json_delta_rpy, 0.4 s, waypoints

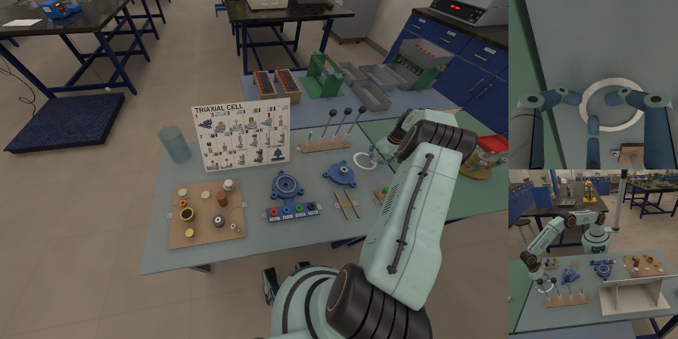R 457 -478 7, -1 0 -100, 50 86 0, 36, tips 0 -26 133, 23 13 133, -22 13 133. Base. Camera 44 198 683, 56 -9 -82, -16 -99 0

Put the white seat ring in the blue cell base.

{"arm": {"position": {"x": -0.2, "y": -2.0, "z": -7.7}, "rotation": {"roll": -0.2, "pitch": 0.0, "yaw": -0.2}, "index": {"index_x": 0.2, "index_y": 0.2, "index_z": 0.1}, "middle": {"middle_x": -0.2, "middle_y": 0.2, "middle_z": 0.1}}}
